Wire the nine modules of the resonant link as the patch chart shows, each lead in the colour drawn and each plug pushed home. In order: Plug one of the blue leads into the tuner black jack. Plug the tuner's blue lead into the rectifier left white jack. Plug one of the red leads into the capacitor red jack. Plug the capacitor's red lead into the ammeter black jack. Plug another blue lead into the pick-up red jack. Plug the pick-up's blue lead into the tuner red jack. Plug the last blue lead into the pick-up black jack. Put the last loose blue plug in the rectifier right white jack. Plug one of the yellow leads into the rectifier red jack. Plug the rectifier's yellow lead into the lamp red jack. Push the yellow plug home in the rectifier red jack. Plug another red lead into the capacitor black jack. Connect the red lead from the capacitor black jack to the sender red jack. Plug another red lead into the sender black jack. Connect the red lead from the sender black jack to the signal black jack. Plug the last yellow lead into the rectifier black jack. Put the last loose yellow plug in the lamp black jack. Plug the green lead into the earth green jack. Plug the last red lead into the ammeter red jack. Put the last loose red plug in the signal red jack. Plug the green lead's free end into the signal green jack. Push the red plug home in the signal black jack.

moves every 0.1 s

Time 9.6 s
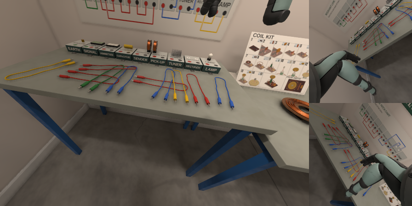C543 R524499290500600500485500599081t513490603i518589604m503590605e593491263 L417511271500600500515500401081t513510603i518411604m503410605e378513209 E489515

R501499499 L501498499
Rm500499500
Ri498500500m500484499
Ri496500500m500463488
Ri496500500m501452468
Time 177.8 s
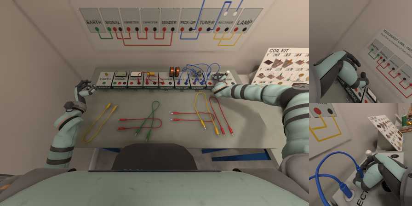C559 R609632383478541589597501524002t517529589i516549592m506538553e612566289 L430595334566500575575501434012t515477590i514443591m505463562e410616216 E500555

Rt500498500i499502499
Rt500494501i499507499m500500501
Rt499492502i499508499m500499504
Rt498495501i499506500m500500505
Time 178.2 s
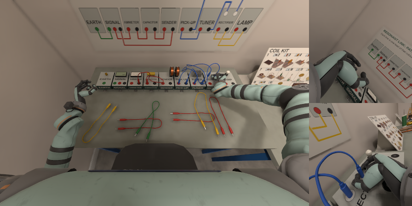C559 R609632383478541589597501524010t517523590i515555591m506538554e612566289 L430595334566500575575500434012t515477590i514443591m505463562e410616215 E500555

Rt498499501i500502501m500500505
Rm500500505
R500497496
R501494492m500499503
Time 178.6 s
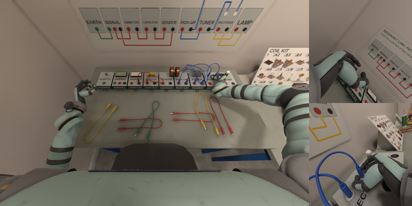C559 R609632382478541589597501524012t515522590i515557592m506537560e612566289 L430595334566500575575500434012t515477590i514443591m505463562e410616215 E500555

R503490486
R505487480
R505482476
R504478474m499500501
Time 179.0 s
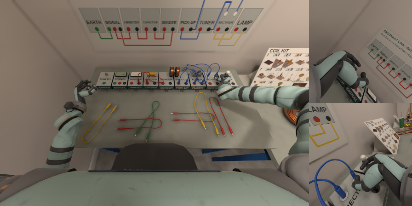C559 R611627375479541589597501523012t515522590i515557592m506537562e619560283 L430595334566500575575501434012t515477590i514443591m505463562e410616215 E500555

R503474472e518476481
R502471472e516474481
R501469473
R501467473
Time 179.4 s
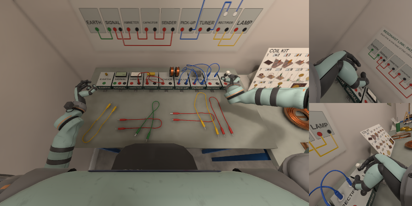C559 R612617364479541589597501523012t515522591i515557592m505537562e626549274 L430595334566500575575501434012t515477590i514443591m505463562e410616215 E500555

R501462476
R500458479
R500458482
R499460486
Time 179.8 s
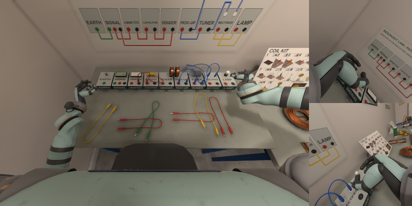C559 R612599353479541589597501523012t515522591i515557592m505537562e631538262 L430595334566500575575501434012t515477590i514443591m505463562e410616216 E500555

R499469490
R499480493
R499490497
R500495499
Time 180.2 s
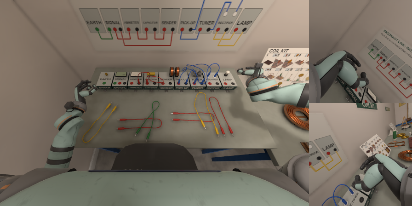C559 R612590350478541589597501523012t515522591i515557592m505537562e632533256 L430595334566500575575501434012t515477590i514443591m505463562e410616216 E500555

hold
hold
hold
B496495500
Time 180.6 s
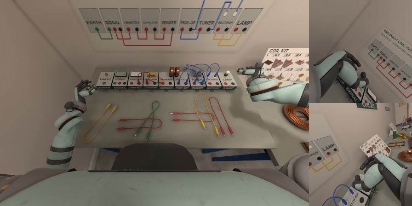C559 R612589350478541589597501523012t515522591i515557592m505537562e632533256 L430595334566500575575500434012t515477590i514443591m505463562e410616216 E500555

B488485500
B480474500
B474465500
B468458499
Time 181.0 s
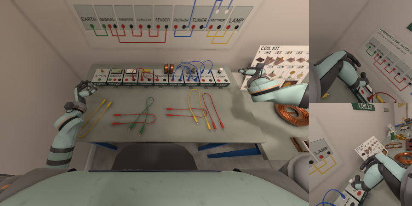C559 R613589350478541589597501523012t515522591i515557592m505537562e631532256 L431595333566500575575500434012t515477590i514443591m505463562e409616216 E500555

B464454499
B463452500
B464452500
B466455499
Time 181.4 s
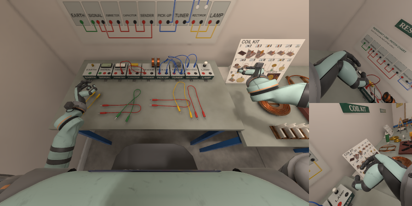C559 R612590351478540589597501524012t515522591i515557592m505537562e629533259 L430595334566500575575501434012t515477590i514443591m505463562e407616218 E500555

B470461499
B477469500
B484479500
B492490500
